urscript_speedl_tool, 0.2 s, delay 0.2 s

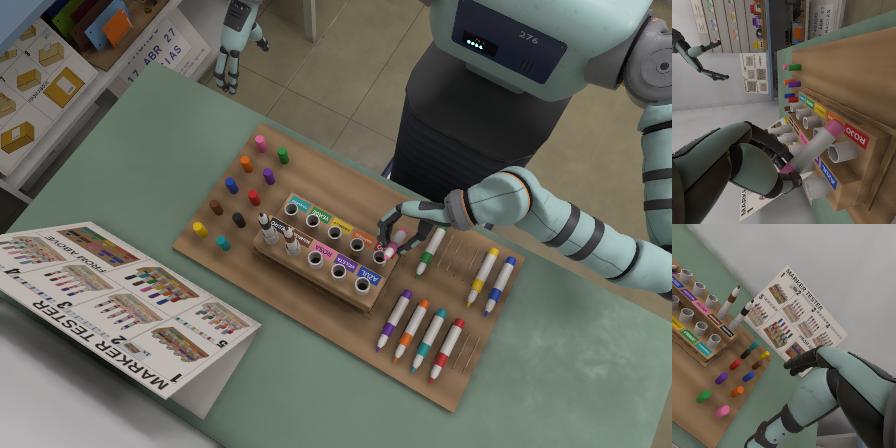R -159 666 520, 0 100 0, -54 0 -84, 81, tips 13 -10 103, 18 89 104, 3 90 105. L 88 780 242, -45 69 -56, 83 9 -55, 14, tips 13 -29 105, 18 -54 105, 4 -55 105. Base. Camera 922, -2 94 34, 100 2 0

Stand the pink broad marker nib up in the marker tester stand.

speedl(in_tool([-0.002, 0.000, 0.001, 0.00, 0.00, 0.00]), a=5) # right
rq_move(0) # right
set_thumb([0.000, 0.000, 0.000]) # right
set_index([0.000, 0.000, 0.000]) # right
set_middle([0.000, 0.000, 0.000]) # right
speedl(in_tool([-0.082, -0.102, 0.026, -0.03, -0.69, 0.08]), a=5) # left
rq_move(254) # left
set_thumb([0.000, 0.000, 0.000]) # left
set_index([0.000, 0.000, 0.000]) # left
set_middle([0.000, 0.000, 0.000]) # left
set_base([0.000, 0.000, 0.00])
